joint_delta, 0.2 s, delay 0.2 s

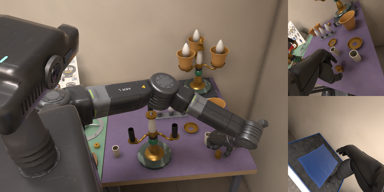R joints 18 109 19 88 107 -90 4, 340 -519 509, 0 0 -100, 100 0 0, 96, tips 15 -12 123, 21 106 124, 4 106 125, -13 107 122, -28 104 102. L joints 79 9 -104 56 71 -103 150, 529 157 41, 0 0 -100, 17 -98 0, 24, tips 15 -20 125, 15 -74 125, 6 -43 74, -10 -40 66, -22 -39 60. Torso joints 377. Base. Camera 91 -308 811, 24 74 -62, 93 -37 -8

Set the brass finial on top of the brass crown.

L490494498488494509498500t500500500i500500501m500500500r500500500l500500500 B500500500
